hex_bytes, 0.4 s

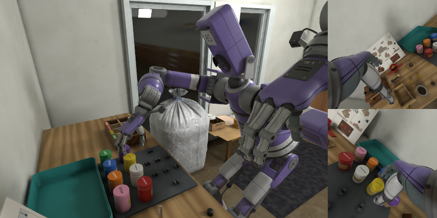R -137 413 653, -1 100 0, -79 -1 -61, 66, tips 15 6 125, 24 87 126, 6 88 125, -10 40 66. L 176 168 271, 0 100 0, 93 0 37, 96, tips 15 12 123, 21 -106 124, 4 -106 125, -13 -107 122. Base. Camera 528, -1 36 93, 100 3 0

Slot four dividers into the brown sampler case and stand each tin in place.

A459107F882E7F84515378007E48008007F37FD7FF7E9800800800800800800800800800800000800800800800800800800800800800800800800800800
